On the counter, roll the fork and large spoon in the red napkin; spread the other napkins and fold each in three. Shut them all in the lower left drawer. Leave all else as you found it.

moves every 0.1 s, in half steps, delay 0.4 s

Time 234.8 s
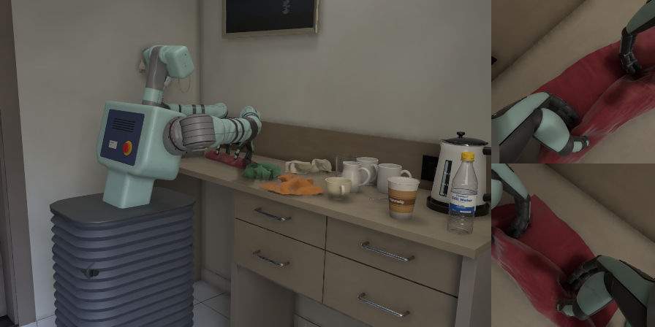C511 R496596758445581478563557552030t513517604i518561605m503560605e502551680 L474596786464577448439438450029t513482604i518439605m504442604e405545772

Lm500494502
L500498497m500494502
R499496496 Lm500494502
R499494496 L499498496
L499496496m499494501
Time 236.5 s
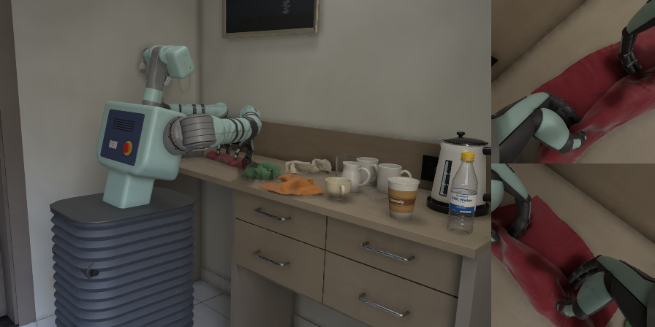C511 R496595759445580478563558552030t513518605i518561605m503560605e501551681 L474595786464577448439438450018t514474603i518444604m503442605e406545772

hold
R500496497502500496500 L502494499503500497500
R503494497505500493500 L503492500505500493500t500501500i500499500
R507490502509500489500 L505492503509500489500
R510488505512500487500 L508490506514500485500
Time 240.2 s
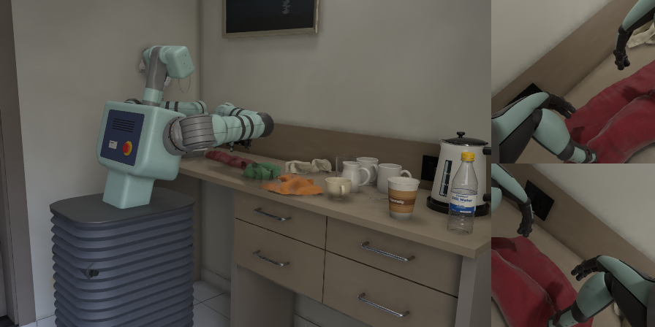C511 R495582759499598522578487562071t513497605i518581605m503581605e516546670 L475584787520598494421513440063t512499605i518422605m503423606e372543775

R485506486516502478500 L485506486516504478500
R483504486516502478500 L485506486516502478500
R483504486516502478500 L485506486516502478500
R484504487514502480500 L485506486516504478500
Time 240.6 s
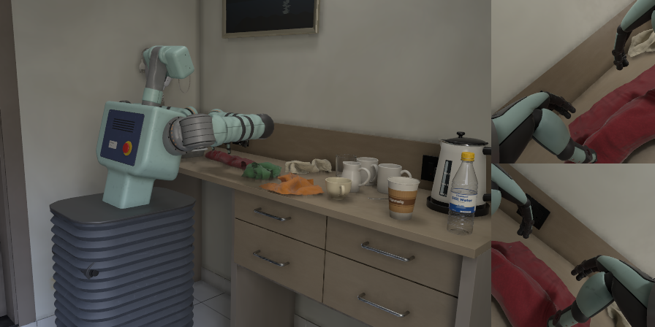C511 R493582757514594533575469558071t513497605i518581605m503581605e516547670 L473584785535594504424531443063t512499605i518423605m503423606e365545774

R484504487514500483500 L487504488514504480500
R488502489511500488500e491510505 L492502491509502487500
R493500492506502492500e494504505 L496500493506500492500
hold
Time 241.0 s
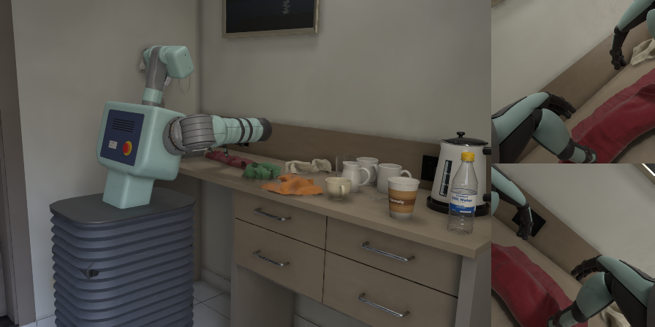C511 R489584755529585543569450552071t513497605i518581605m503581605e514551671 L470586783550586514429549449063t512499605i518423605m503423606e358550772

L499498498502500499500
hold
hold
R502504499 L502500499
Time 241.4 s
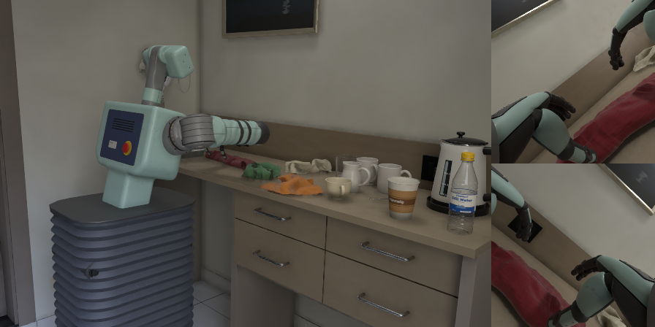C511 R487584754538578550564439547071t513497605i518581605m503581605e512554673 L468587782559578519434561455063t512499605i518423605m503423606e354556770

R501510502 L504506502
R503514503 L505510503
R503516503 L505510503
R501516504 L504510502
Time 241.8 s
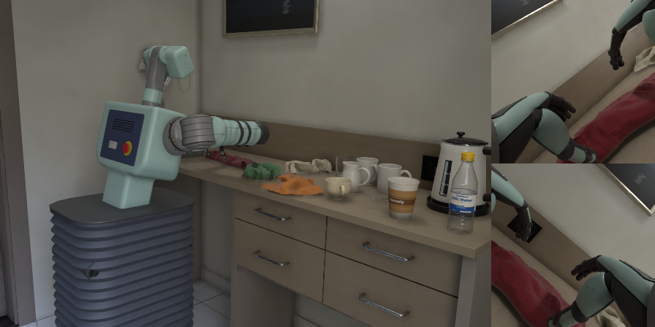C511 R487585754538578550564439547071t513497605i518581605m503581605e512554673 L468587782560578520435561455063t512499605i518423605m503423606e353556770

R501514502 L503510500
R499512498 L502510499e506506500
R500512497 L500508497
L499504498
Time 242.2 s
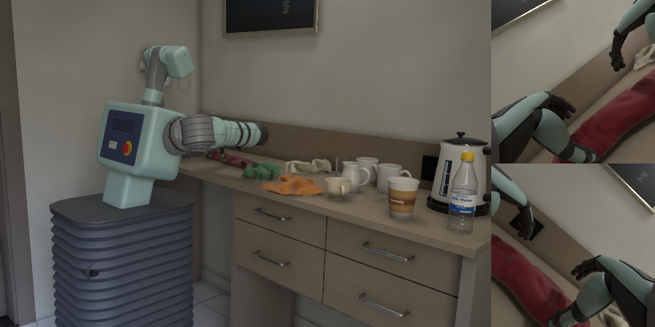C511 R488589755538578550564439547071t513497605i518581605m503581605e511556673 L469590783559578520435561455063t512499605i518423605m503423606e355559770

R499500496 L499500498
hold
hold
R500498497t500502500i500497500m500497500 L500498497t500497500i500503500m500503500
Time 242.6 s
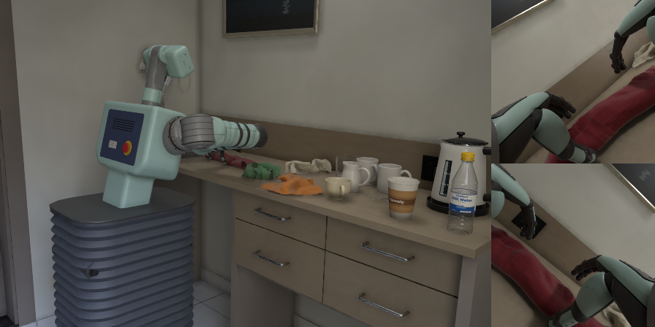C511 R488592756538578550564439547071t513497605i518581605m503581605e510557673 L470592783560578520435561455063t512499605i518423605m503423606e355560770

R500500497t500505500i500495500m500495500 L500500497t500495500i500505500m500505500
R500500497i500495500 L500502497
R500500497t500504500i500495500m500495500 L500502497t500495500i500505500m500505500
R500502497t500504500i500495500m500495500 L500500497t500495500i500505500m500505500
R499502498t500504500i500495500m500495500 L500500497i500505500m500505500
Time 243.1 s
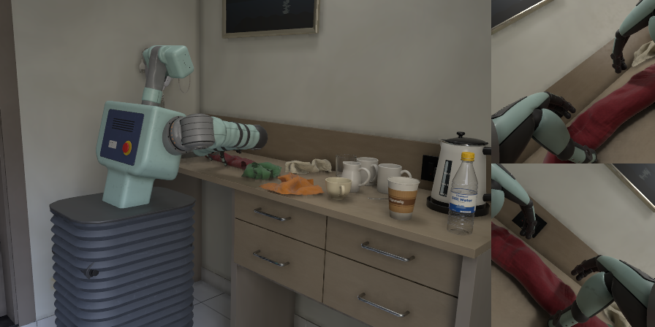C511 R488592755538578550564439547070t513498605i518580605m503581605e510558673 L470593783560578520435561455063t512498605i518423605m503423606e355561770

R499502498t500504500i500495500m500495500 L500500497t500496500i500505500m500505500
R500502497t500504500i500495500m500495500 L502500499t500496500i500505500m500506500
Rt500504500i500495500m500495500 L502500499t500496500i500505500m500506500
R500502497t499504500i500495500m500495500 L500502497t500496500i500505500m500506500
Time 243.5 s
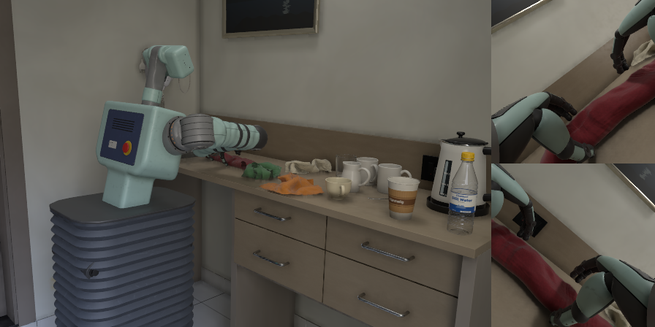C511 R488594756538578550564439547057t513504605i518573605m503574605e510558673 L470594783559578520435561455049t513492605i518430605m503430606e355562770

R500502497t499504500i500495500m500495500e500516497 L500502497t500496500i500505500m500506500
R500502497t500504500i500495500m500495500e499522496 Lt500496500i500505500m500506500
R502502499502500499500t500504500i500495500m500495500e499514498 L502502499t500496500i500505500m500506500
R502502499t500504500i500495500m500495500 L502502499t500496500i500505500m500506499
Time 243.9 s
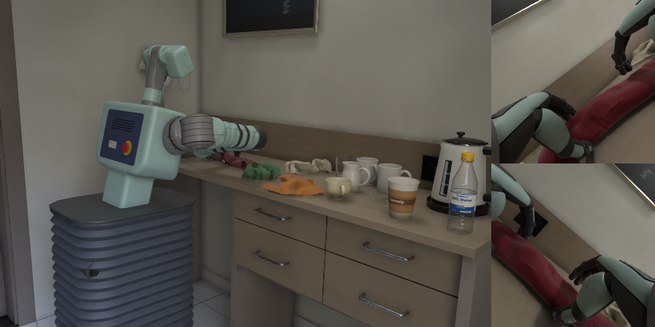C511 R488594756538578550564439547047t513508605i518568605m503568605e510559673 L470595784559578520435561455040t513488605i518435605m503436606e356562770

R500502497t500504500i500495500m500495500 L499502498t500496500i500505500m500506499
R500502497t500504500i500495500m500495500 L500502500t500496500i500505500m500506500
R502504499t500504500i500495500m500495500 L502502499t500496500i500505500m500505500
Rt499504500i500495500m500495500 L502502499t500496500i500506500m500505500
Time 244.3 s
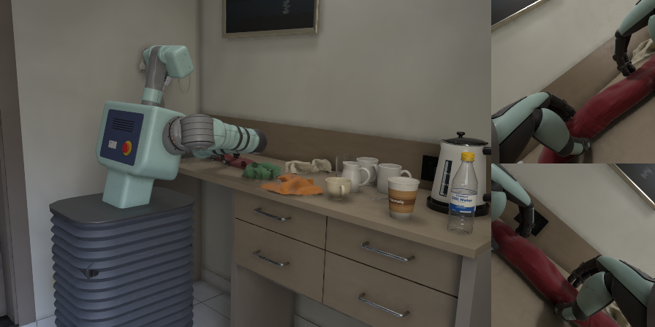C511 R488595756539578550564439547034t513515604i518561605m503562605e510562673 L470596784559578520435561455027t513482604i518442605m503444606e356563770

R500502497t499503500i500495500m500495500 L502502499t500496500i500506500m500506500
R500504497t499504500i500499500m500494500 L502502499t499496500i500506500m500501500
Rt500505500m500499499 Lt499496500i500506500
Rt500505500m500499499 L502504499t500495500i500506500
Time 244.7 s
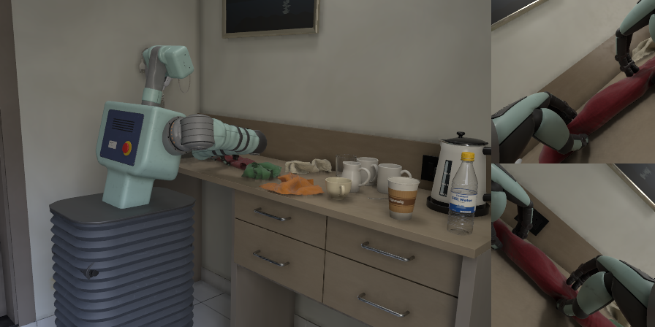C511 R488596756539578550563438547023t513520604i518556605m503556605e510562673 L470597784559578520435561455016t513477604i518447606m503450606e356564769

Rt500506500 Lt500495500i500506499
Rt501505499i500494499m500495499 Lt500495500i500507498
Rt501507498i500491498m500493498 Lt500495500
Rt501507498 Lt500494500
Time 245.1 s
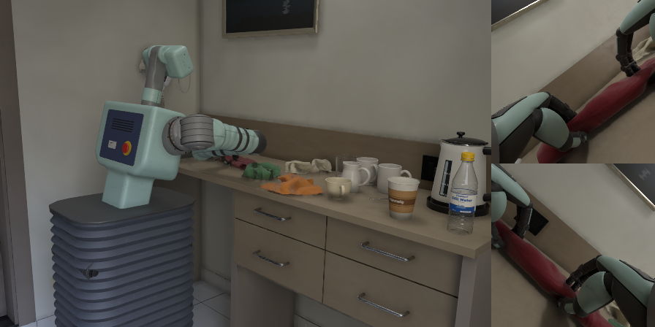C511 R488596755539577550563438546022t513522605i518557606m503556606e510563673 L470597784560578520435561455009t513474604i518454606m503450606e356565769

Lt500493499
L502500499t500492499
Rm501495499 Lt500493498i499502499m500503499
Lt501485495i498508497m501506498
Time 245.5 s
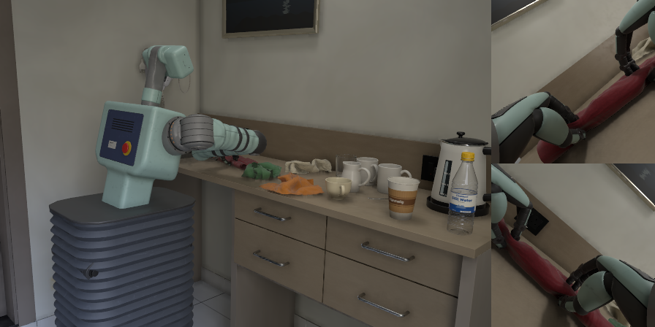C511 R488596755539577550563438546020t513524605i518557606m503556606e510563673 L470597784560578520435561455003t513471605i518459605m503450606e356565769

Lt502479491i498513494m501507497
Ri499495499 Lt502483493i499512495m500505498
Lt502488496i500508497m500502499
Rt500503499m500497499
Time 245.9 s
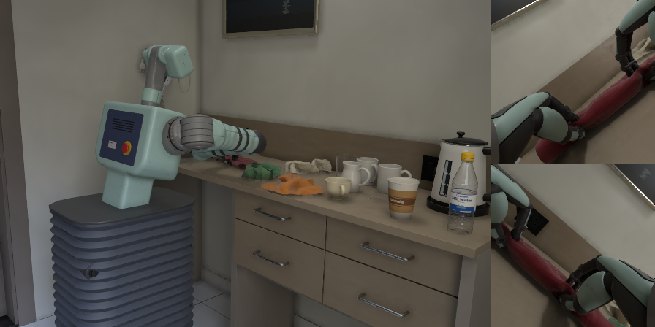C511 R488597756539577550563438546013t514527604i518553605m503553605e510563673 L470598784559578520435561455001t512468605i518457606m503452605e356565769

Rm500496499 Li497508497m500502499
hold
hold
hold
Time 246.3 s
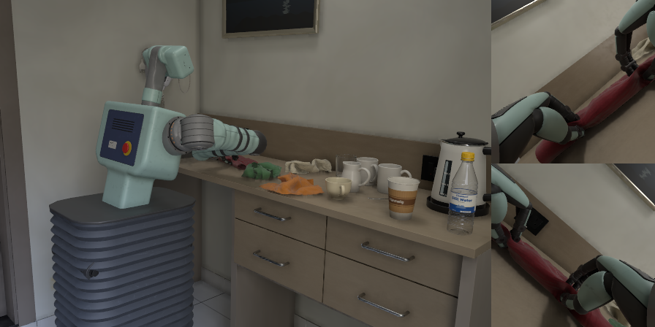C511 R488596756539577550563438546011t514529603i518552605m504552605e510563673 L470598784560578520435561455000t513467605i520458606m503454605e356565769

Ri500496499 L497496497
R497502497 L496496495
R495502494498498501500 L493498492500498500500
R492502491497496503500 L491496489498498501500
R491502489 L488494486498496501500
R490500488497496503500t500502500i500497499 L486496483498496501500
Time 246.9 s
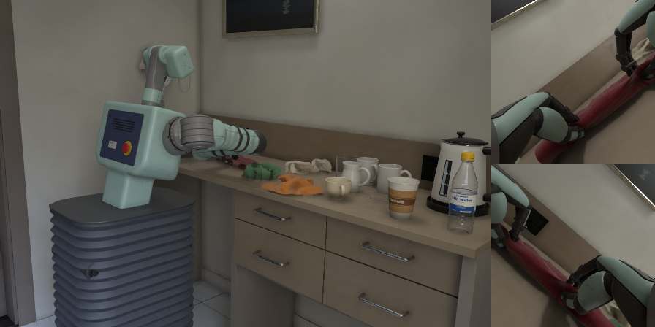C511 R488596756539577550563438546009t514530603i518551605m503552605e510563673 L470597784560578520435561455000t512467605i518458606m503454605e356565769

R487498485498496504500t500503500i500496499m500498500 L480496480500496503500
R486496483498496504500t500504499i500496499m500498499 L478494477498494504500
R484494482497494503500t500505499i500496499m500497500e505494496 L476494476497494503500
R484492482498494501500t500506498i500496499m500497499e506492498 L476494476497494503500
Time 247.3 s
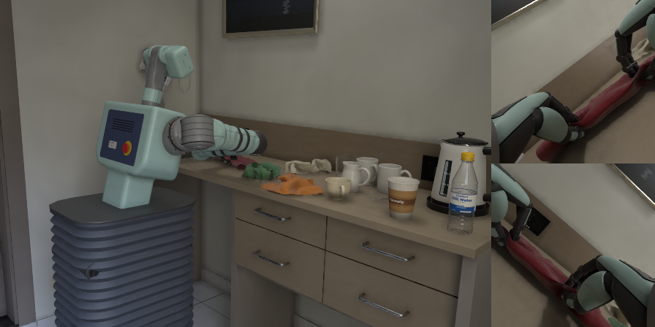C511 R486597754537578550563439548006t514531603i518549605m503549605e511563672 L468597781558579520435560453000t512467605i518458606m503454605e354564769

R484494482500494503500t500506498i499495498m500497499e505496496 L476494476500494503500
R484496482498496504500t500508497i499494498m500497499e505500496 L476496476498494504500
R486492483495496504500t500509497i499493498m500497499 L480492477497494505500
R488492486494496505500t501510496i500492497m500497499 L484492482495494507500
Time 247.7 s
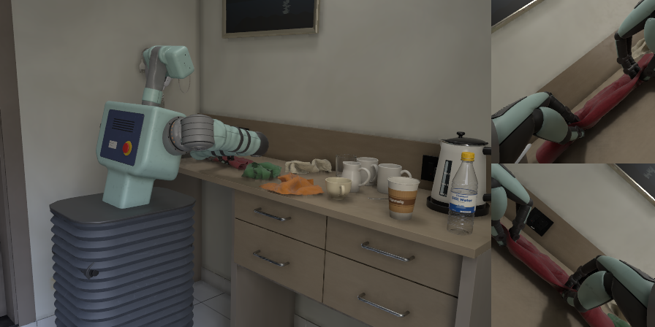C511 R483597751534580550562441552000t514534602i518546604m503547604e512563671 L463597778556580521436558450000t512467605i518458606m503454604e351563768

R492488491489496512500t501511496i500491497m500496499 L490488488489496512500
R496486493486498517500t501513495i500490496 L493486492485496516500
R498484494484498519500t501514494m501495498 L498486494484496519500
R498484494482498519500t501515494i499489496m501495498 L499486496483498520500e518462511
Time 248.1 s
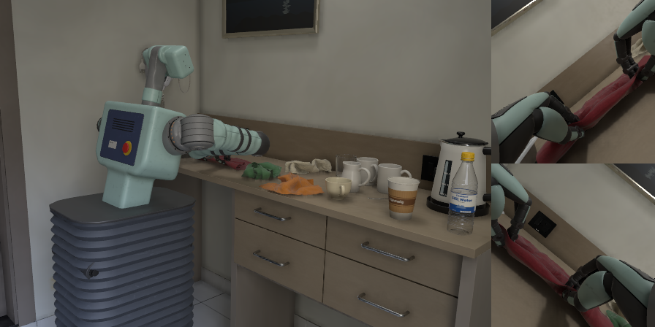C511 R480596748530582550562444555000t513534603i517546604m503545604e513563670 L458596773553582522437555446000t512467605i518458606m503454604e349561767

R497486497482498519500 L500484497482498519500
R502486499483498520500i498489495 L502484499482498519500t502485495i499510496m500503499
R503486500483500520500t501516493i498489495m500494497 L504486502483498520500t502488496i499509497
R505486503483500517500 L505486503484500519500
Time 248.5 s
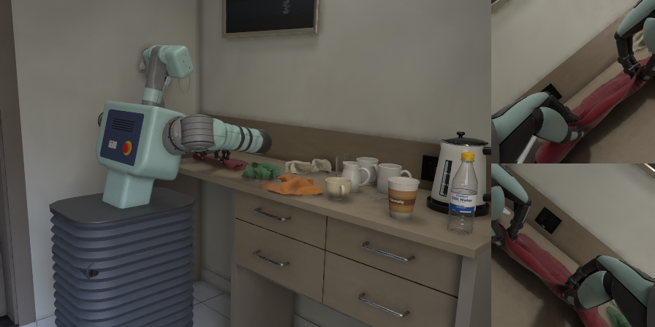C511 R478594747517590540567459562000t514534603i518545604m504545604e515560669 L456594771541590514433540438000t512467605i518458606m503454604e351552769

R505488503483500517500i500488495 L505488503483500517500
R508488503484500519500e503484500 L507490505482500519500
R508490503483500520500 L510490505483500520500
R510490505482500519500t501517493m500495498 L511490506483500520500
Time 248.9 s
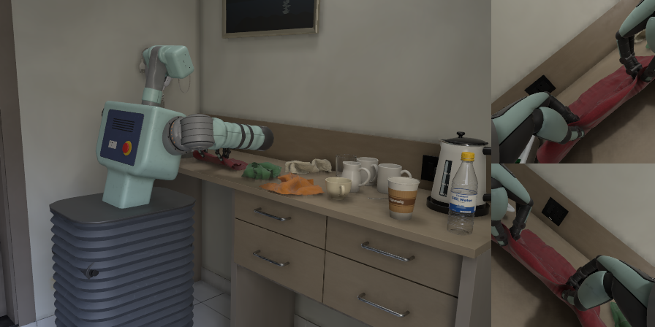C511 R478592747503596527571478567000t513534603i517545605m504544604e516557669 L456592771527596502429521433000t512467605i518458606m503454605e355547771

R511492506483500517500 L511494506482500519500
R509496508484500519500 L511494509483500517500
R509496508484500519500 L512496511484500519500
R512498508483500517500m501495498 L513496509484500519500
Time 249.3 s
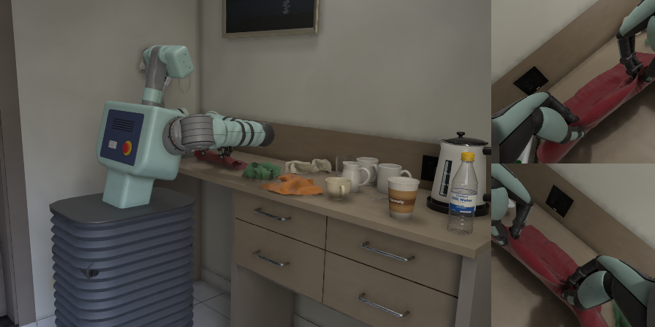C511 R480590748489598514573498569000t514534603i520544605m504544604e516553669 L458590773513599489427502431000t512468605i518458605m503454605e362546773

R513498509483500517500 L513498509483500517500
R512498508483500520500 L513500509483500517500
R512500508483500520500m500494497 L513500509484500519500
R512502508483500517500 L513502509484500519500
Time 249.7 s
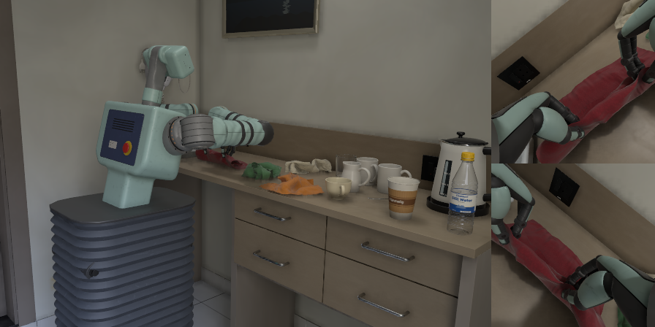C511 R481590749477597503572515568000t514534603i520544605m503543604e515553670 L460590775501597477428484432000t512468605i518458605m503454605e368546774

R512502508485500516500 L513504509483500517500t502486495
R513502509483500517500 L513504509483500517500t502487496
R513504509483500517500 L513504509484500519500
R512506508484502519500 L512506511484500519500t502485495i499510496
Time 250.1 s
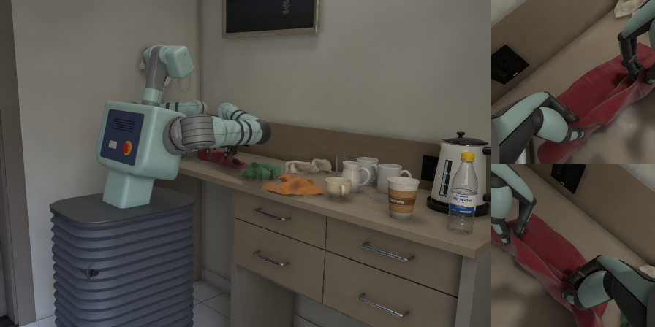C511 R484590752462592488567537564000t514534603i520544605m504543605e512552673 L463591777485592463432463436000t511468605i518458605m503454605e379546776

R511506506484502519500 L513508509486500517500t502487496i499508497
R509504508485500516500 L512508508487500516500
R509502508488500513500 L508506506488498513500
R507504502489500512500 L507504505489498512500t502486495i498509496
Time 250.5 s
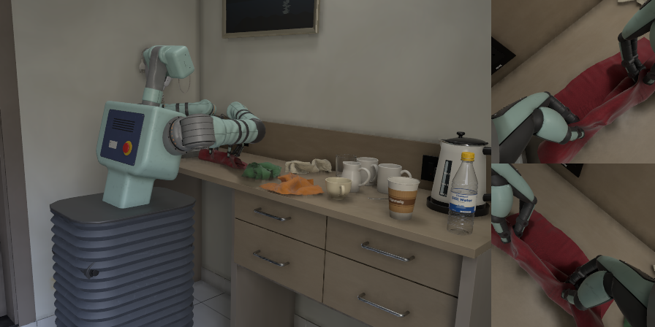C511 R486591754449583476561554558000t514534603i520544605m504542604e506552678 L465592780473583451439446443000t511468605i518458605m503454605e390547775

R502502496492500507500t501517493 L505504503492500509500t502487496i498508497
R502500493 L504502502495502507500
R501498492498500501500 L503500500497500505500
R501498489i497488495 L503498497
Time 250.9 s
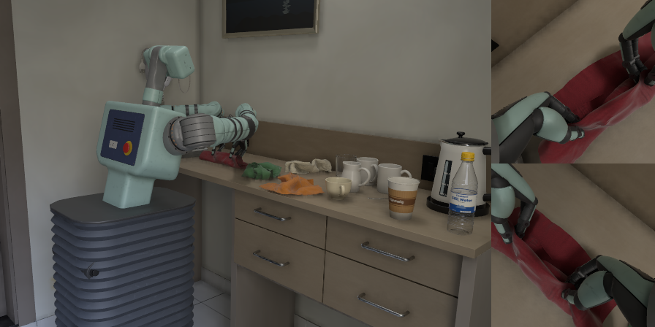C511 R488593757440574468554566552000t514534603i520544605m504542604e497550683 L467594782465574443445434448000t511467605i519458605m503454605e398547774

Re484496506 L500496497498500501500
hold
hold
hold
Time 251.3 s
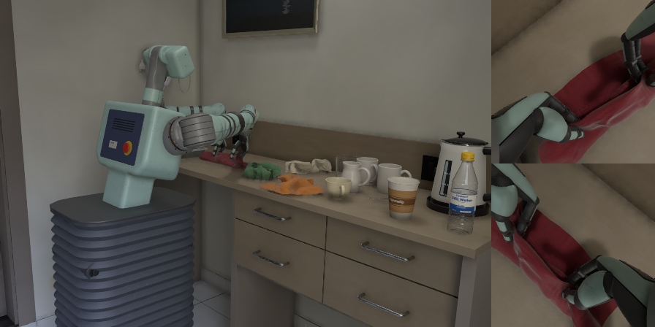C511 R489593757437570465551571549000t514534603i520544605m504542604e488546687 L468595783460569439449428452000t511467605i518458605m503454605e403548773

hold
R496496490500500500500
hold
hold
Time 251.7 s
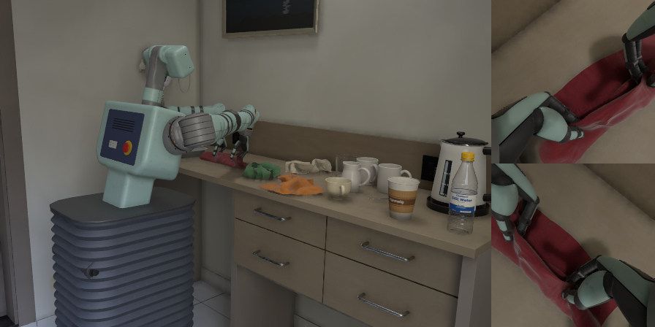C511 R489593757437570465551571549000t514534604i520544605m504542604e486545688 L469595783460568439450428453000t511467605i518458605m503454605e404548772

hold
R499498493503500497500e517508496 L500498497502500499500
R502500496506500495500e535514488 L502498499503500497500
R505502496508500493500e541516486 L503498500505500496500
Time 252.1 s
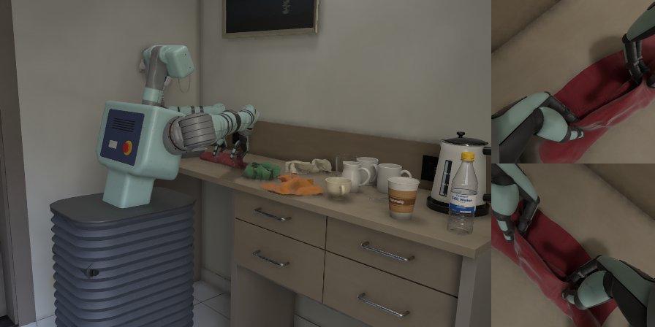C511 R489593757437570465551571549000t514534604i520544605m504542604e486545688 L469595783460568439450428453000t511467605i518458605m503454605e404548772

R505500496509500492500e535514486 L502498499506500495500
R503500497509502492500 L502498499505500493500
R502498496508502493500 L500496500503500495500
hold
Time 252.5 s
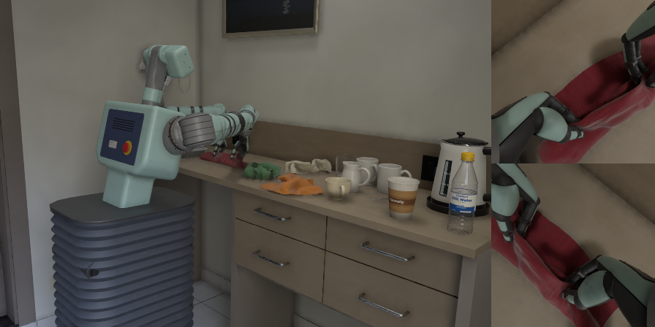C511 R489594758440572466553568551000t514534604i520544605m504542604e490547686 L469595783461569440449429452000t511467605i518458605m503454605e404548772

hold
R499496496500500500500 L500498497
R499496496
hold
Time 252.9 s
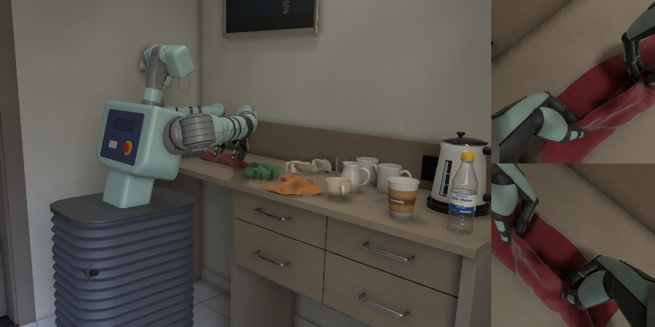C511 R490595758443577471557562554000t514534604i520544605m504542604e497549683 L469596784464573442446433449000t511467605i518458605m503454605e402549773

hold
Rt500509496i497494497m500501499 Lt502494498i499502499m500499500
Rt499494500i498507500m500512501 Lt502506499i500488501m500491500
Rt498484501i499516500m500514501 Lt502514499i500482500m500486500
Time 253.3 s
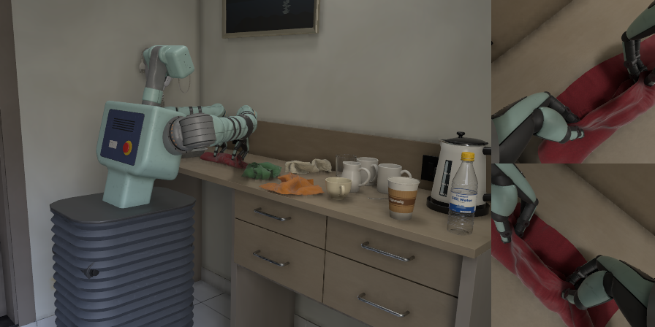C511 R490595758443577471557562554000t514534604i520544605m504542604e497549683 L470596784464573442446433449000t511467605i518458605m503454605e402549773

Rt499481501i499518500m500518501 Lt502516499i500481500m500487500
Lt500512500i500487499m500490501
Rt500493500i499506500 Lt500506500i500495499m500491501
Ri499503500 Lm501492501
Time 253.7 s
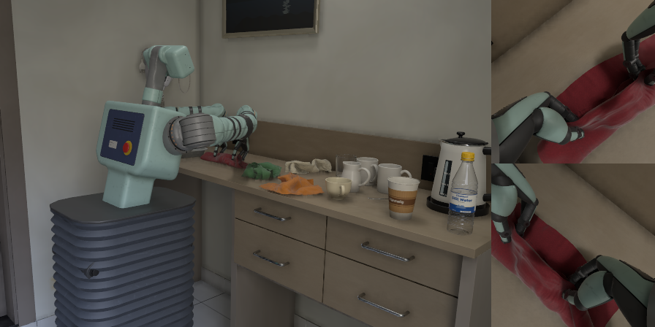C511 R490595758443577471557562554001t513533603i519546605m504547604e497549683 L469596784464573442446433449004t512468605i518454606m503450605e402549773

Lm501492501
Lm500491502
Lm500491502
L499498496m500490502
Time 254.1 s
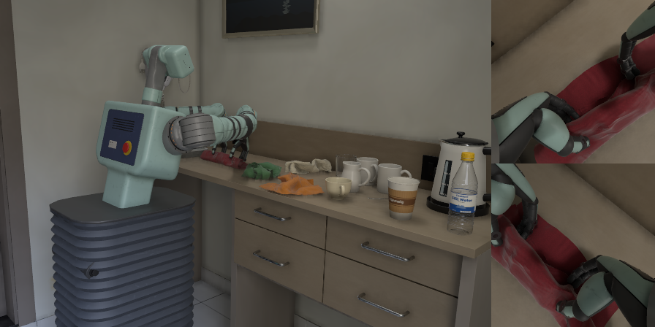C511 R490595758443577471557562554033t513516604i518562605m504562605e497549683 L469595784464573442446433449029t513482604i518439605m503442604e402548773

Lm500490502
R499494496i500500501 L500498497
Lm499491502
L500498497
R500496494
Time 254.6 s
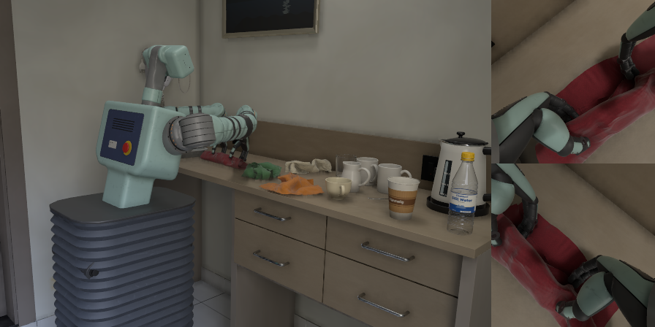C511 R490595758443577471557562554034t513516604i517562605m504562605e497549683 L469595784464573442446433449030t513483604i518439605m504441604e402548773

L497498497
R499496496 L497496497
Lm500495501
hold
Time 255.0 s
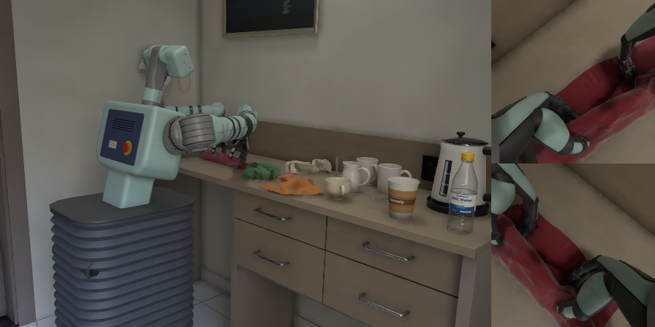C511 R490594758443577471557562554034t513516604i517562606m504562605e497549683 L470595784464573442446433449032t513483604i518439605m503438606e402548773

hold
R500496494 Lm500497500
R502496496502500499500 L502498499502500499500m499498500
R503494497505500496500 L503496500505500496500m499499500
R504492499511500491500 L505492503509500492500t500499500m500499500
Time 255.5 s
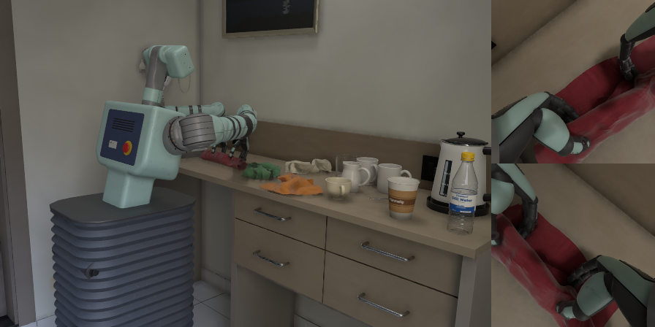C511 R490594758443577471557562554034t513516604i517562606m504562605e497549683 L469594784464573442446433449033t513483604i518439605m504436606e402548773

R508490503514500485500 L510490505512500487500t500495499i500502500m500502499
R510486505515500484500 L511488506515500484500t501491498i500505499m501505498
R508486503515500484500 L508486506517500483500t501491499m500505499
R507484502515500484500 L505482503517500483500t500503501i500498501m500501501
R506480500515500484500 L504480502515500484500i500496501m500500501
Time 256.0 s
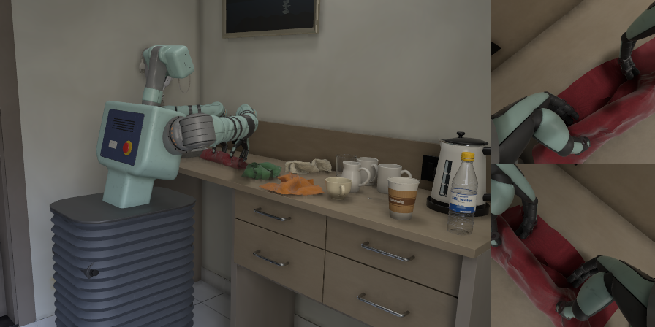C511 R492594759448581475560556557034t513516604i517562606m504562605e501549681 L471594785467577446443438446033t513483604i518439605m503435606e400548774

R502478499514500485500 L503478500514500483500t499507501
R500476497514500485500 L500478497516500481500
R500476497514500485500 L500476497517500483500
R500476497514500485500 L500476497515500484500
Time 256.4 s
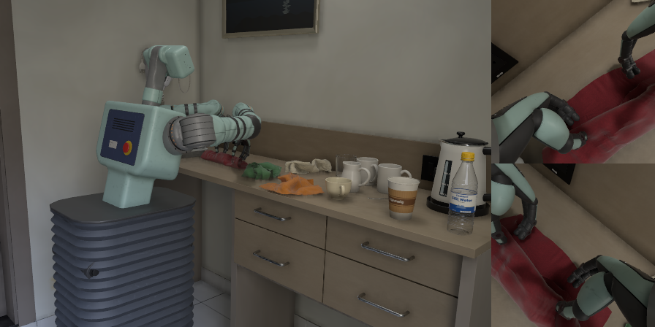C511 R494591761459590485566541562034t513516604i517562606m504562605e506548678 L473592787478587456436453439024t513477604i518441605m503439605e394547775

R502480496512500487500 L500478497512500487500
R500484497509500492500 L499484498509500489500
R500488497505500496500 L500490497508500493500
L500494497503500497500
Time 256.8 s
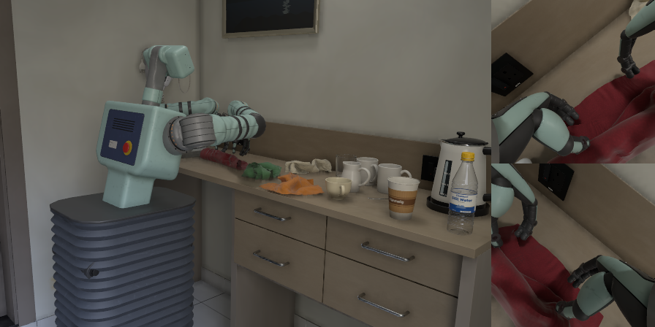C511 R494587762468595494570528566034t513516604i517562606m504562605e509547676 L474588787488593466431468435031t513482604i518439605m503439605e389547775

R500496497502500499500
hold
R499498496
hold
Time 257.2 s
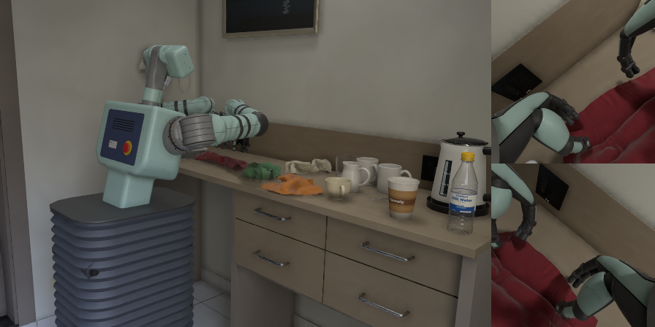C511 R495584762475597500572518567034t513516604i517562606m504562605e511545674 L474585788497596473429479433031t513482604i518439605m503439605e385547776

R499496496500498500500t500502500i500497499 L500496497500502500500i500501500
R499496496500494500500t500506500i500495499m500499500 L499496498502504499500
R499498493502490499500t500501500i500498499m499500500 L497498500502510499500
R501498492502484496500i501501500m500499500 L497498500504518499500
R501498489502476496500 L498498501506524498500
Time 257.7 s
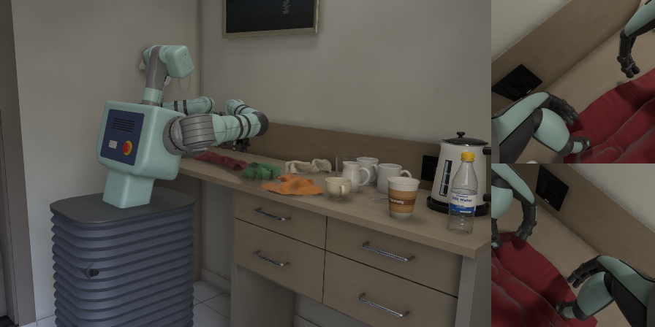C511 R495584762475597501572518567034t513516604i517562606m504562605e511545674 L474585788497596473429479433031t513482604i518439605m503439605e385547776

R501498486503470495500 L498498501505528496500
R501498486505466493500 L496498501505532496500
R501498486503466495500 L496498501507534496500
R501498486503466495500 L497500503507534496500
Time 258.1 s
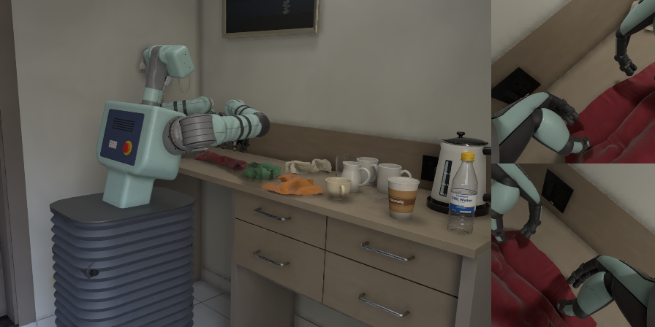C511 R495584761477597499565516575030t513518604i518560605m503562605e513547672 L474585788495597476422481441030t513482604i518440605m503439605e384548776

R500498484503466495500 L497498503507534496500
R501498483503468495500 L496498501506534498500
R501498486503466495500 L495498504505534496500
R501500486503466495500 L495500504506534495500
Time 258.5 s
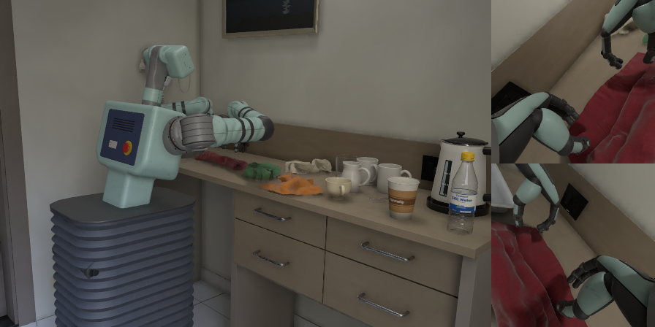C511 R495585759482598497547512587031t512517604i518561605m504561605e516549669 L473586789493598481410485458030t513482604i518440605m503439605e383550776

R501498486505466493500 L496500501507532496500
R501498486505466493500 L496498501507532496500
R500500484503468495500 L496498501507534496500
R501502486502468496500 L496502501505534496500
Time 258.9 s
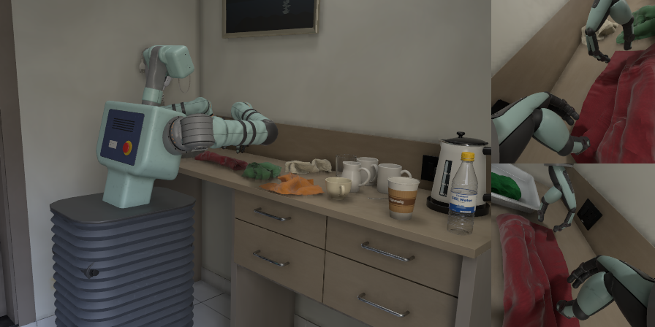C511 R496585756488599495520507598031t512517604i518561605m504561605e520553665 L472586791491599488402490486030t513482604i518440605m503439605e383553775

R501506489503468497500 L496504501502534496500
R499508490504468499500 L497506500502534496500
R501508489504468499500 L497506500502534496500
R502508490504468499500 L496506498502534496500
